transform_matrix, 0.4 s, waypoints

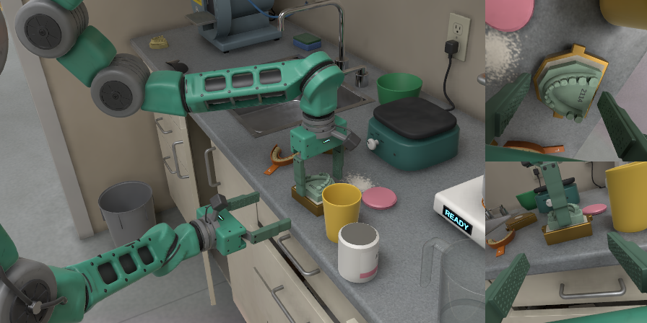R 283 172 31, 81 58 -11, 58 -81 0, 104. L 391 247 47, 0 0 -100, -81 -59 0, 88. Base. Camera 350 -695 709, -11 84 -54, 99 7 -9
right matrix: 0.084 0.583 0.808 0.283 0.063 -0.813 0.579 0.172 0.994 0.002 -0.105 0.031; gripper: 0.104
left matrix: 0.588 -0.809 0.002 0.391 -0.809 -0.588 -0.001 0.247 0.002 -0.001 -1.000 0.047; gripper: 0.088
base: 0.000 0.000 0.000

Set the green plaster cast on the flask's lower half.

right matrix: 0.086 0.583 0.808 0.283 0.059 -0.813 0.580 0.172 0.995 -0.003 -0.104 0.031
left matrix: 0.600 -0.800 0.001 0.391 -0.800 -0.600 -0.003 0.247 0.003 0.001 -1.000 0.114
